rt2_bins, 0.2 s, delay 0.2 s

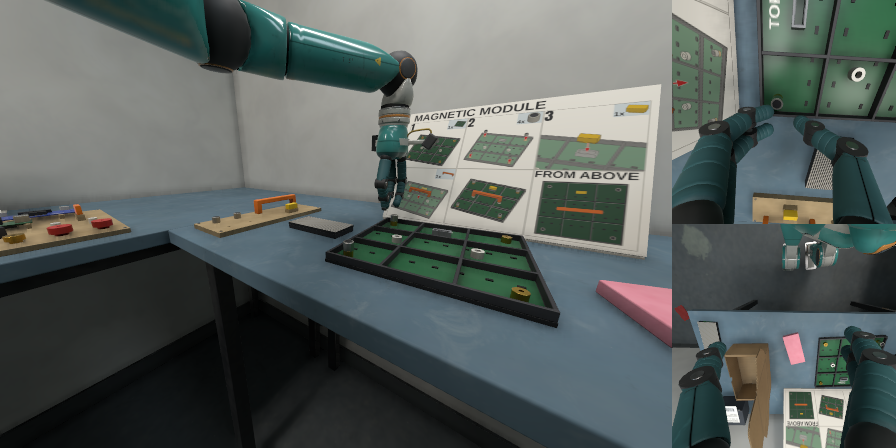R 290 -150 1085, 0 0 -100, 0 100 0, 126, tips 0 -75 146, 12 74 147, -12 74 147. L 632 210 860, 1 0 -100, -100 0 -1, 21, tips 0 19 146, 12 -19 146, -12 -19 147. Base. Head 33 16. Camera 172 50 941, 81 52 -27, 54 -84 0

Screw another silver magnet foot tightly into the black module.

0 128 128 128 128 128 128 0 128 128 128 128 128 128 128 128 128 112 164 134 128 127 191 212 128 128 128 128 128 128 128 128 128 128 128 128 128 128
